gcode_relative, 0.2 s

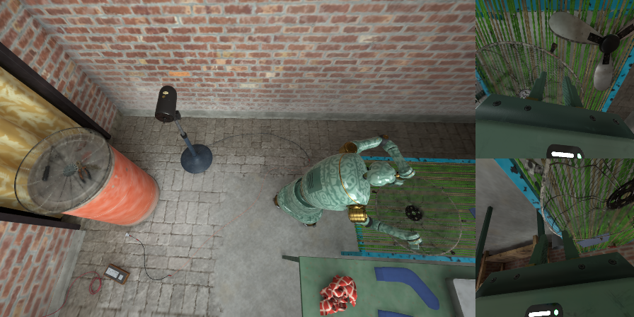R 700 -373 650, 60 -9 -80, 15 99 0, 28. L 584 68 703, 5 -9 -100, 20 98 -8, 32. Base. Camera -528 -523 2359, -7 40 -91, 100 8 -4

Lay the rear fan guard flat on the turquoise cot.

T2 G91 G1 X-32.2 Y-22.3 Z17.2 A3.5 B4.7 C-1.8 S32.4
